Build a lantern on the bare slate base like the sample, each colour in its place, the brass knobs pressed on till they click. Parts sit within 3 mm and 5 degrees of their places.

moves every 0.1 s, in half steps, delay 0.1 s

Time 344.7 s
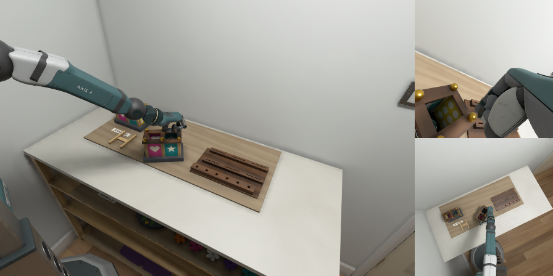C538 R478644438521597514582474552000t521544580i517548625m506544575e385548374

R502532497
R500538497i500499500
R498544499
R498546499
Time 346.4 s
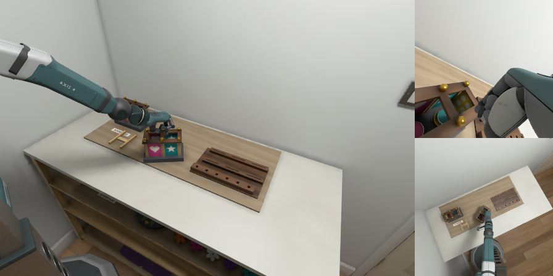C538 R464642436521597515580474554000t521544580i517547624m506544575e377541371

R490536500499498502500
R496534502
R497536500i500501500
R500544500
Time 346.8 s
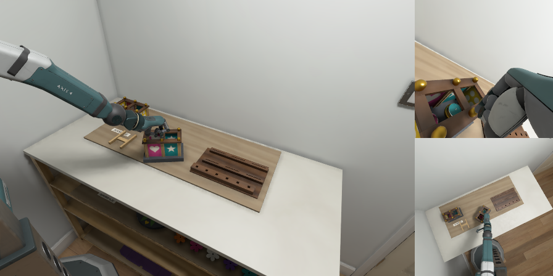C538 R461646436522596516579473555000t521544580i517548624m506544575e377542372

R500546500i500502501
Ri500502501
hold
hold
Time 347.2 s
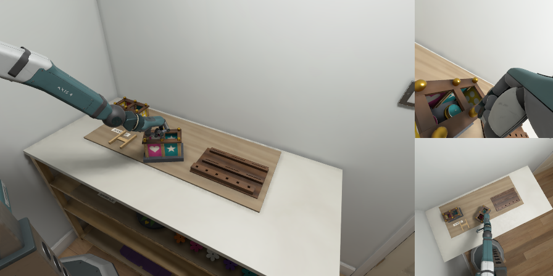C538 R461646436523596517579472555000t521544580i517548625m506544575e378542373

R498544499
R498540499
R498518499
R497494498
R492466494
R481442485i500499500
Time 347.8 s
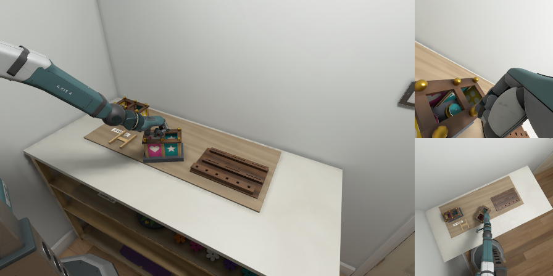C538 R460645435521597515579474555000t521544580i517549625m506544575e375540371

R459436468500500500500
R439446454
R429454448
R425460446
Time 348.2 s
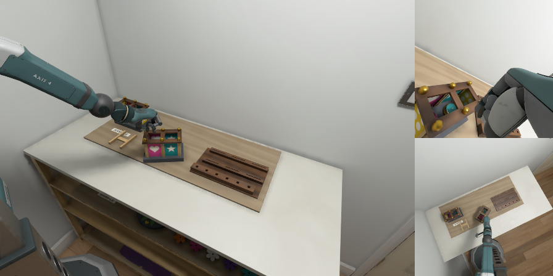C538 R451633428521597515579474555000t521544580i517548625m506544575e362531362

R438468453
R453476463
R475488480
hold
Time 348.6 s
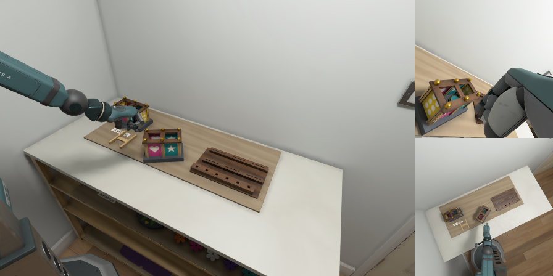C538 R439627419521597515579474555000t521544580i517548625m506544575e351527354

hold
hold
R500500500500500500500
Rt500500508i499508502m500500504
R500500500t498491529i499527504m499505522
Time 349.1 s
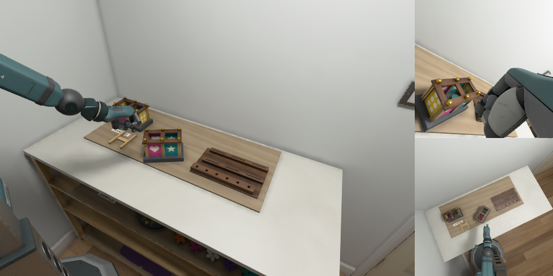C538 R439627419521597515579474555000t521544580i517548625m506544575e351527354

Rt496467542i501543502m498528543
Rt495449533i503544498m498551543
Rt496455514i502531495m499550525
Rt498473499i503515496m500535506
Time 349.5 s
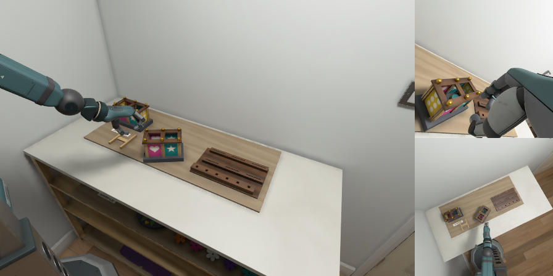C538 R439627419521597515579474555068t516505626i518596627m504581624e351527354

Rm500517500
Ri502502500
Ri501501500
Rt500499500
